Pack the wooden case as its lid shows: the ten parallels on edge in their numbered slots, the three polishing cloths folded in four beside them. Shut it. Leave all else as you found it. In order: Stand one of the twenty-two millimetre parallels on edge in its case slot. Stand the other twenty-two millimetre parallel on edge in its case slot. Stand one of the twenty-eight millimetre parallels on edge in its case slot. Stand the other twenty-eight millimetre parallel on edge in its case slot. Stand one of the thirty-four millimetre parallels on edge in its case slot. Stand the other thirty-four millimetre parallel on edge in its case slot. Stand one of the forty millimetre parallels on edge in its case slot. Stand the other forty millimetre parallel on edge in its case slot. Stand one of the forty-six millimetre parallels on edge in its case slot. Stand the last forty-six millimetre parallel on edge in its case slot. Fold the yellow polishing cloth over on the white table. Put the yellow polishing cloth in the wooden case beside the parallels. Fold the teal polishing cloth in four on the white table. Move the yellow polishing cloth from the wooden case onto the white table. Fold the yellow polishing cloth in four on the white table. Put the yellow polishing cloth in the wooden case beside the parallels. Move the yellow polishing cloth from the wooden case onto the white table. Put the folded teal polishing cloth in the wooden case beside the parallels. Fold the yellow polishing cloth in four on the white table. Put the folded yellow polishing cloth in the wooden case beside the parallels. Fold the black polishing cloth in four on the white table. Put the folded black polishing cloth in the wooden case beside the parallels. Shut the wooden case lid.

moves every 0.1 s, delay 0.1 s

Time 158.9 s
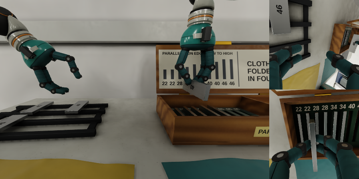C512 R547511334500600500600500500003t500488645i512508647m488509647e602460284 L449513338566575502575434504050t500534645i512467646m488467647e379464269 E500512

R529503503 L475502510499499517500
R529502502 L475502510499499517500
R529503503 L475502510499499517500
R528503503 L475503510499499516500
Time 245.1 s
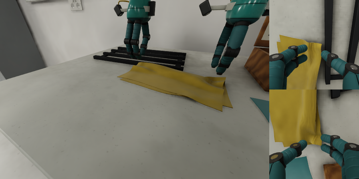C532 R555522317500600500551500586029t500476646i512522647m488522647e596458255 L503522343500600500551500586029t500524646i512478647m488478647e439432322 E528532

R496479494t500497500i500504500m500504500 L493479495t500503500i500496500m500496500e490487494
R496481495 L494481496e491491496
R497487497t500498500e500495499 L496487497t500502500e493494496
R498492498e501497501 L498493499
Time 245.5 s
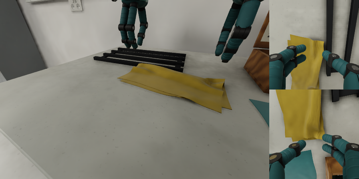C532 R553514314500600500551500586034t500474646i512525647m488525647e596453254 L500513341500600501551500586034t500526646i512475647m488475647e434427319 E528532

R499497499 L499497499
hold
hold
hold
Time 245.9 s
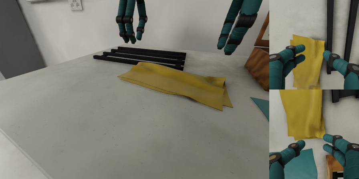C532 R552510314500600500551500586036t500473646i512526647m488526647e596450254 L499510341500600500551500586036t500527646i512474647m488474647e433426319 E528532

hold
hold
R500500500500499500500
R499500500500497500500t500499500 L499500500
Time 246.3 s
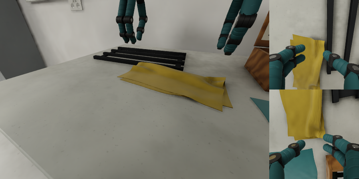C532 R552511314500600500551500586036t500473646i512526647m488526647e596451254 L499510341500600500551500586036t500527646i512474647m488474647e433426319 E528532

R496501501500494500500 L498500500
R494501502500491500500i500501500m500501500 L497500499
R492501503500488500500t500499500 L495499499500499500500
R491501503500485500500t500499500i500502500m500502500 L492498498
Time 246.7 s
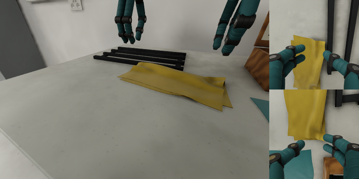C532 R550511314500600500541500591037t500472646i512526647m488526647e595451255 L498510340500600500551500586036t500527646i512474647m488474647e432426318 E528532

R490501503500484500500t500499500 L490498497
R490501503500483500500t500498500i500502500m500502500 L489498497
R490501503500483500500 L488498497e490496496
R490501503500484500500t500498500m500502500 L488497497500499500500
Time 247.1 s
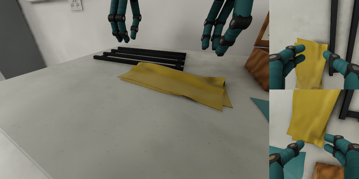C532 R546511316500600500517500598041t500471646i512528647m488528647e592452257 L494509339500600500551500586036t500527646i512474647m488474647e428425317 E528532

R490501503500484500500i500501500m500501500 L488497497
R490503502500483500500t500499500i500502500m500502500 L487498497
R490501503501483500500t500499500m500501500 L488497497
R490501503500484500500t500498500m500502500 L488497497500499500500
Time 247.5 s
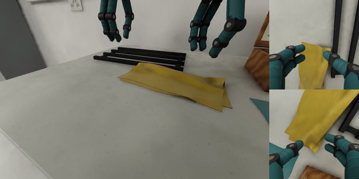C532 R541512317500600500492500600043t500469646i512530647m488530647e589453259 L488508338500600501550499587036t500527646i512474647m488474647e423425316 E528532

R490501503500484500500m500501500 L488498497
R490501503500484500500i500502500m500502500e492498504 L487498497
R490501503500484500500m500501500 L488497497
R490501503500484500500t500498500m500502500 L488497496500499500500
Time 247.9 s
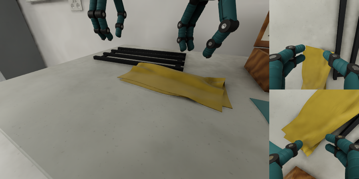C532 R537513318500600500468500595046t500468646i512531647m488531647e585454261 L483507336500600500549499587036t500527646i512474647m488474647e417425314 E528532

R490501503501483500500 L488498496
R490501503501483500500i500502500m500502500 L488498497
R490501503500484500500 L487497497
R489502503500484500500t500498500m500502500 L487497497
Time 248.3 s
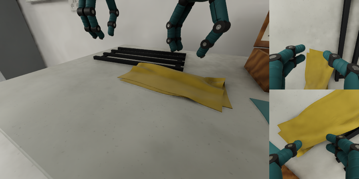C532 R533513320500600500445500583050t500466646i512533647m488533647e582454263 L478506335500600501548499588036t500527646i512474647m488474647e411425311 E528532

R489501503500483500500m500501500 L488498497499499500500
R490501503500483500500i500502500m500502500 L489498497
R491501503500484500500m500501500 L490498497
R490501503500484501500t500499500m500502500 L492498498
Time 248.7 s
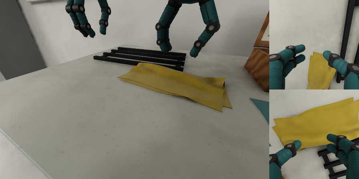C532 R528514321500600500426501567052t500465646i512534647m488534647e578455265 L473505333501600500547500588036t500527646i512474647m488474647e406426309 E528532

R491501503500486501500m500501500 L494498499
R494501502501489500500t500499500 L496499499
R496501501501494500500e497496501 L498500499
R498500501500497500500e498496501 L499500500
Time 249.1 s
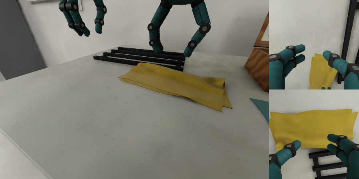C532 R525514322500600500414500551054t500464646i512535647m488535647e574456267 L470505333501600500547500588036t500527646i512474647m488474647e403427307 E528532

L499500500e501498499
hold
hold
hold
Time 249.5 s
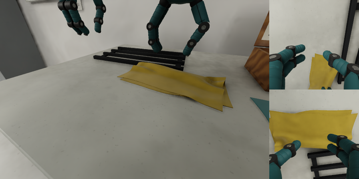C532 R524514322500600500413500550054t500464646i512535647m488535647e574455267 L470504333500600500547500588036t500527646i512474647m488474647e403426307 E528532

R500503500
R501506500
R501513499
R502519499
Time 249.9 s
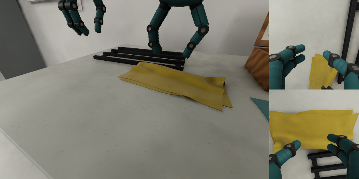C532 R525516322500600500413500550054t500464646i512535647m488535647e574456267 L470504333500600500547500588036t500527646i512474647m488474647e403426307 E528532

R502524500
R502524500
R502521500
R501517500
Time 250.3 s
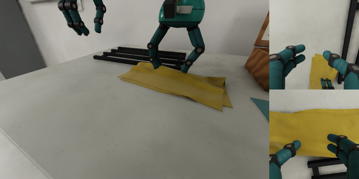C532 R526526322500600500413500550054t500464646i512535647m488535647e575461267 L470504333500600500547500588036t500527646i512474647m488474647e403426307 E528532

R500514500
R500511500
R500509500
R500508500
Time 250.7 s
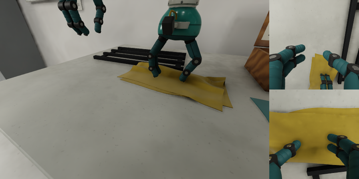C532 R526531322500600500413500550054t500464646i512535647m488535647e575465267 L470504333500600500547500588036t500527646i512474647m488474647e403426307 E528532

R500505500
R500502500
Ri500501500
Rm500501500
hold
R500502500
Rt500504500i500496500m500496500
Rt500505500i500495500
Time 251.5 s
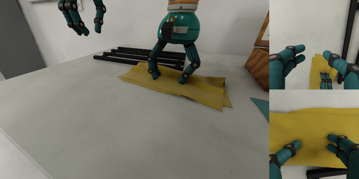C532 R526533322500600500413500550054t500463646i512535646m488535646e575466267 L470504333500600500547500588036t500527646i512474647m488474647e403426307 E528532

Rm500495500
Rt500505500i500495500m500495500
Rt500505500i500495500m500495500
Rt500505500i500495500
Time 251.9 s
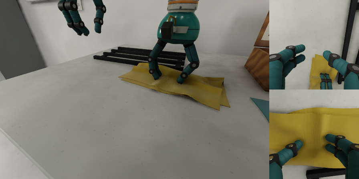C532 R525533322500600500413500550045t500468646i512530646m488530646e575466267 L470504333500600500547500588036t500527646i512474647m488474647e403426307 E528532

Rt500505500i500495500m500495500
Rt500505500i500495500
Rt500505500i500495500m500496500
Rt500505500i500495500m500496500
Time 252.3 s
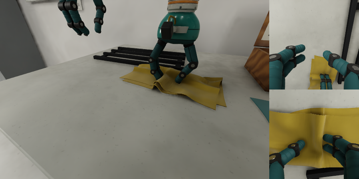C532 R526533322500600500413500550035t500473646i512525646m488526646e574466267 L470504333500600500547500588036t500527646i512474647m488474647e403426307 E528532

Rt500505500i500495500m500496500
Rt500505500i500495500m500496500
Rt500505500i500496500m500496500
Rt500505500i500496500m500496500
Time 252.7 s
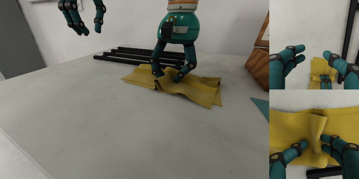C532 R526533322500600500413500550025t500478645i512520646m488522646e574466267 L470504333500600500547500588036t500527646i512474647m488474647e403426307 E528532

Rt500505500i500496500m500496500
Rt500505500i500495500m500496500
Rt500505500m500496500
Rt500505500i500495500m500496500
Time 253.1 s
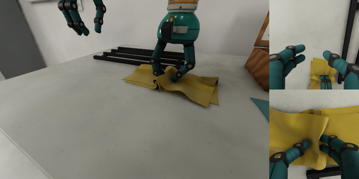C532 R526533322500600500413500550016t500483646i512516646m488518646e574466267 L470504333500600500547500588036t500527646i512474647m488474647e403426307 E528532

Rt500505500i500495500m500496500
Rt500505500i500495500m500496500
Rt500505500i500495500m500496500
Rt500505500i500495500m500496500
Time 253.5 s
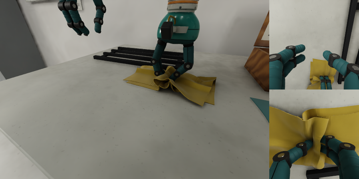C532 R525533322500600500413500550006t500489645i512511646m488513646e574466267 L470504333500600500547500588036t500527646i512474647m488474647e403426307 E528532

Rt500505500i500495500m500496500
Rt500505500i500495500m500496500
Rt500501500i500494500m500496500
Ri500496499m500495500
Ri500499499m500494500
Rm500494499
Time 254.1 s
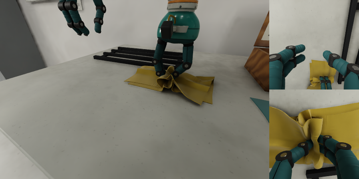C532 R525533322500600500413500550001t500491647i512508647m488509647e574466267 L470504333500600500547500588036t500527646i512474647m488474647e403426307 E528532

Ri500499499m500493499
Rt500505498i500496499m500497499
Rt500508496i500493497m500495497
Rt500511496i500492497m500493497
Rt500510496m500493497
R501503500
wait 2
Rt500517491i500486494m500487494
Rt500527484i500478489m500479489
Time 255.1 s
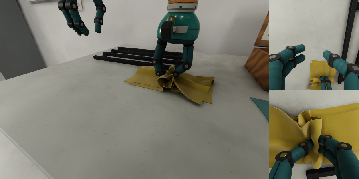C532 R525533322500600500413500550000t500491646i512508647m488508647e574466267 L470504333500600500547500588036t500527646i512474647m488474647e403426307 E528532

R501502500t500533478i500474485m500474485
R501500500i500474485
R501494500
R500489500
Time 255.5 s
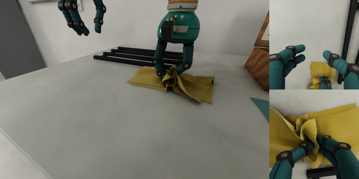C532 R526532322500600500413500550000t500494645i512505646m488507646e574466267 L470504333500600500547500588036t500527646i512474647m488474647e403426307 E528532

R500485500t500530479e500488499
R500483499
R500482500
R500485500
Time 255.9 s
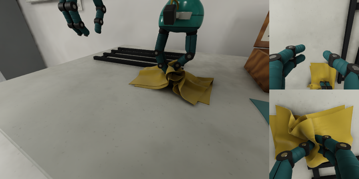C532 R526526322500600500413500550000t500494645i512505646m488506646e575462266 L470505333500600500547500588036t500527646i512474647m488474647e403426307 E528532

R500485500
R500486500
R500490500
R501495500
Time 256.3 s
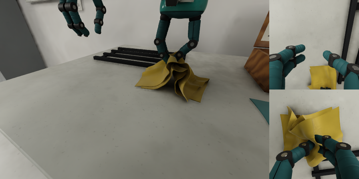C532 R526520322500600500413500550000t500494645i512505646m488506646e575459266 L470505333500600500547500588036t500527646i512474647m488474647e403426307 E528532

hold
R500500500
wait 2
R500499500
R500498500
R500493500
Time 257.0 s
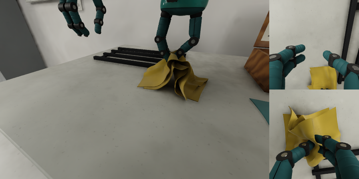C532 R526519322500600500413500550000t500494645i512505646m488506646e575458266 L470505333500600500547500588036t500527646i512474647m488474647e403426307 E528532

R500488500
R500483500
R500481500
R500479500
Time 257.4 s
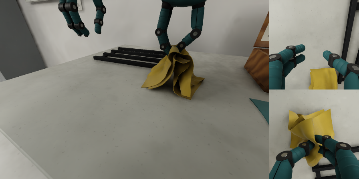C532 R526514322500600500413500550000t500494645i512505646m488506646e575456266 L470505333500600500547500588036t500527646i512474647m488474647e403426307 E528532

R500479500
R500479500
R500480500e498486499
R500483500
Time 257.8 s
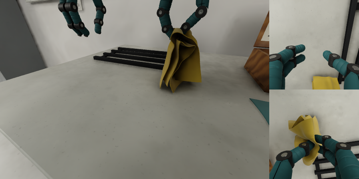C532 R526505322500600500413500550000t500494645i512505646m488506646e574451266 L470505333500600500547500588036t500527646i512474647m488474647e403426307 E528532

R500486500
R500491500
R500496500
hold
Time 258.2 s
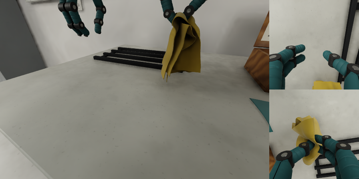C532 R526498322500600500413500550000t500494645i512505646m488506646e574447266 L470505333500600500547500588036t500527646i512474647m488474647e403426307 E528532

R500500500
hold
hold
hold
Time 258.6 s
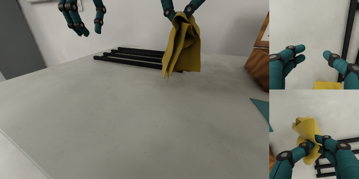C532 R526498322500600500413500550000t500494645i512505646m488506646e574447266 L470505333500600500547500588036t500527646i512474647m488474647e403426307 E528532

hold
hold
hold
hold
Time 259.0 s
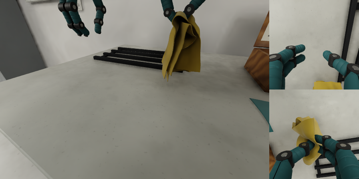C532 R526498322500600500413500550000t500494645i512505646m488506646e574447266 L470505333500600500547500588036t500527646i512474647m488474647e403426307 E528532

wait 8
Rt500528481i500478488m500477488
Rt500523486i500482491m500482491
Rt500518490i500487494m500486494
Rt500513493i500490496m500490496
Rt500511495i500492497m500492497
Rt500509496i500493498m500493498
Rt500508496i500495498m500494498
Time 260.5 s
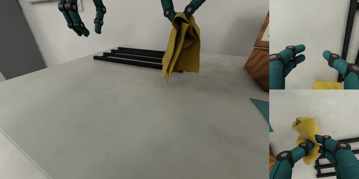C532 R526498322500600500413500550000t500493645i512505646m488507646e574447266 L470505333500600500547500588036t500527646i512474647m488474647e403426307 E528532

Rt500507497m500495498
Ri500496498
Rt500506497m500496498
Rm500496499
Ri500497499
Rt500506498
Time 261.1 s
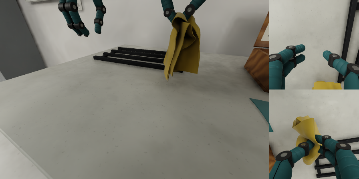C532 R526498322500600500413500550000t500493646i512506646m488506646e574447266 L470505333500600500547500588036t500527646i512474647m488474647e403426307 E528532

Rm500497499
Rt500505498
Rt500506498
hold
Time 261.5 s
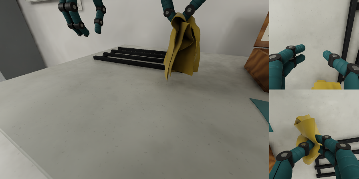C532 R526498322500600500413500550000t500493646i512506647m488507647e574447266 L470505333500600500547500588036t500527646i512474647m488474647e403426307 E528532

hold
hold
Ri500496498m500496498
hold
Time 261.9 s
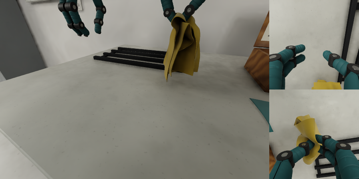C532 R526498322500600500413500550000t500493646i512506647m488507647e574447266 L470505333500600500547500588036t500527646i512474647m488474647e403426307 E528532

hold
hold
hold
R501499500
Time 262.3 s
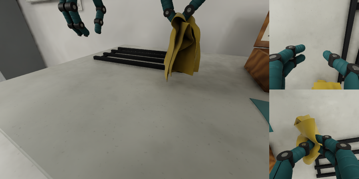C532 R526498322500600500413500550000t500493646i512506647m488507647e574447266 L470505333500600500547500588036t500527646i512474647m488474647e403426307 E528532

R502498500t500508496i500493498m500494498
R503494499t500510495i500492497m500492497
R505489498t500511495
R508485498
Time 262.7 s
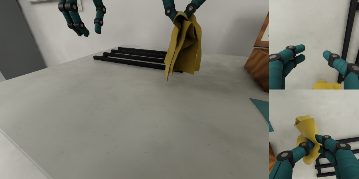C532 R526497322500600500414500550000t500493646i512506647m488507647e574446265 L470505333500600500547500588036t500527646i512474647m488474647e403426307 E528532

R510482498m500492497
R512480497
R513481497
R515484496
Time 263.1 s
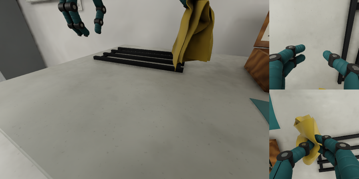C532 R531489321500600500414500550000t500493646i512506647m488507647e577443264 L470505333500600500547500588036t500527646i512474647m488474647e403426307 E528532

R519486495
R524491494500499499500
R529495493e520496488
R531498493e522497487
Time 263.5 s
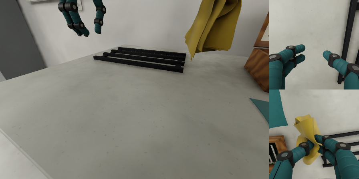C532 R539483319500600500413500550000t500493646i512506647m488507647e582440260 L470505333500600500547500588036t500527646i512474647m488474647e403426307 E528532

R531499493e522500486
R531500493e521502486
R532498493
R532501492
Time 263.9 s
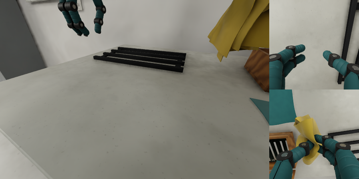C532 R553482315500600500413500550000t500493646i512506647m488507647e592440254 L470504333501600500547500588036t500527646i512474647m488474647e403426307 E528532

R532500492500499500500
R532499492
R532499493
R532500493
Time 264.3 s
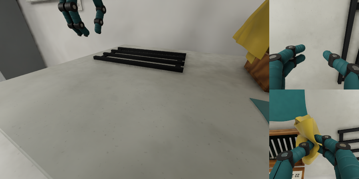C532 R567482312500600500413500549000t500493646i512506647m488507647e601441248 L470505333500600500547500588036t500527646i512474647m488474647e403426307 E528532

R531500493e514499484
R532499493
R532499493500499500500
R532500492
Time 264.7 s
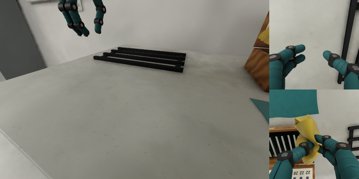C532 R581482308500600500413500549000t500493646i512506647m488507647e607441241 L470504333500600500547500588036t500527646i512474647m488474647e403426307 E528532

R533499492
R532499493
R531500493
R532500492
